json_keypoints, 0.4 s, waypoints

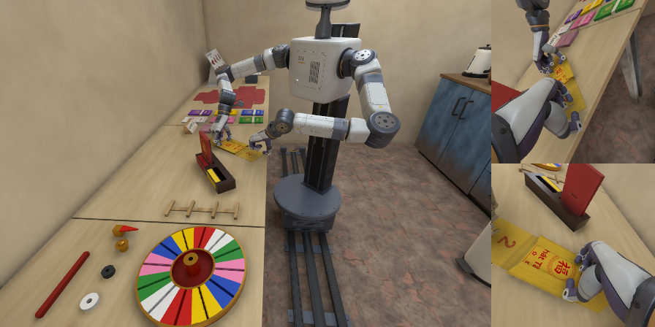R 543 -143 6, -7 20 -98, 99 17 -4, 22, tips 17 21 107, 16 73 108, 6 43 74, -10 40 66, -21 39 60. L 487 48 11, 1 -9 -100, -16 98 -9, 12, tips 18 -28 106, 17 -66 107, 7 -44 75, -10 -40 66, -21 -39 59. Base. Camera 1094 689 525, -53 -65 -54, -76 65 -4
{"right": {"points": [552.1, -166.8, 122.9, 522.6, -146.1, 6.5, 563.8, -139.1, 4.9], "thumb": [16.6, 21.2, 106.6], "index": [16.5, 72.8, 107.9], "middle": [6.4, 43.5, 74.3], "ring": [-9.7, 39.9, 65.7], "little": [-21.5, 38.7, 59.6]}, "left": {"points": [485.6, 58.4, 130.1, 484.7, 63.7, 9.2, 489.8, 32.6, 11.9], "thumb": [17.6, -28.1, 106.4], "index": [17.5, -66.0, 107.4], "middle": [6.5, -43.5, 74.7], "ring": [-10.3, -40.2, 65.9], "little": [-21.2, -38.9, 59.4]}, "base": [0.0, 0.0, 0.000]}

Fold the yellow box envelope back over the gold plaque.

{"right": {"points": [552.8, -166.9, 116.1, 519.8, -146.7, 0.3, 564.1, -139.2, -2.3], "thumb": [17.4, 20.4, 106.6], "index": [15.9, 75.9, 109.8], "middle": [6.3, 43.4, 74.6], "ring": [-9.8, 39.9, 65.6], "little": [-21.0, 38.7, 58.8]}, "left": {"points": [487.1, 55.3, 125.7, 486.1, 62.9, 4.9, 491.2, 31.6, 7.1], "thumb": [17.8, -27.5, 106.0], "index": [17.4, -66.0, 107.3], "middle": [6.5, -43.5, 74.8], "ring": [-10.4, -40.4, 65.9], "little": [-20.9, -38.8, 59.5]}}
